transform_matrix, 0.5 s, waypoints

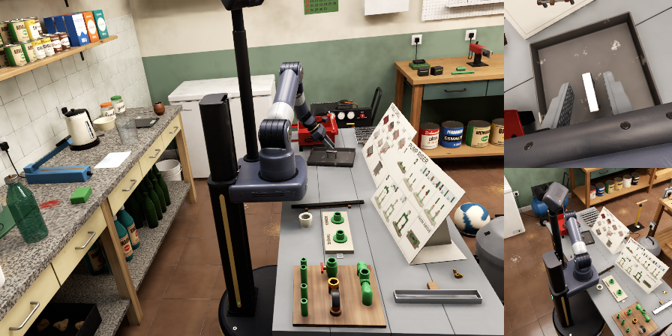R 304 501 76, 63 -13 -77, -19 -98 1, 40. Base. Camera 191 -1397 914, -15 88 -44, 99 12 -10
matrix: 0.755 -0.190 0.628 0.304 -0.140 -0.982 -0.129 0.501 0.640 0.009 -0.768 0.076; gripper: 0.040
base: 0.000 0.000 0.000

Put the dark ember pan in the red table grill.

matrix: 0.755 -0.186 0.629 0.308 -0.139 -0.983 -0.123 0.503 0.641 0.005 -0.768 0.041
